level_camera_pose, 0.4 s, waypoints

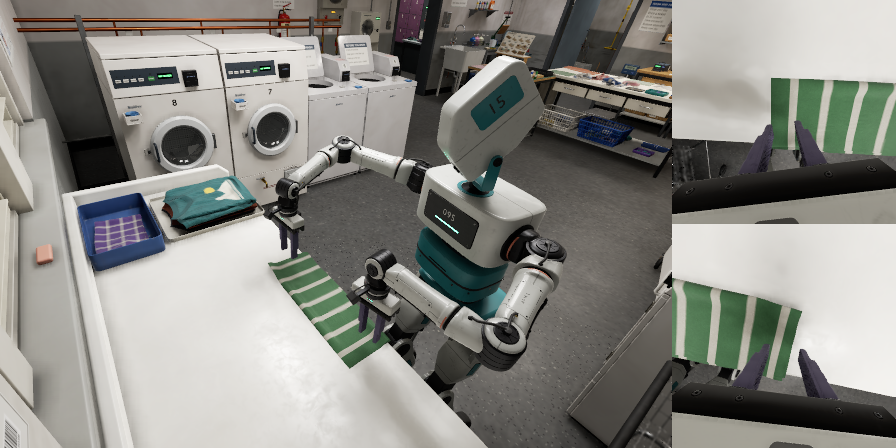R -124 828 1008, 1 100 -1, -64 2 77, 54. L 144 821 649, 0 100 0, -74 0 68, 40. Base. Camera 1731, 3 57 82, 100 -6 0
R469707502501600499436502577054 L536705412500600500426500568040 B500500500

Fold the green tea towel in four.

R469713502501600498441502581054 L533713414500600500433500574040
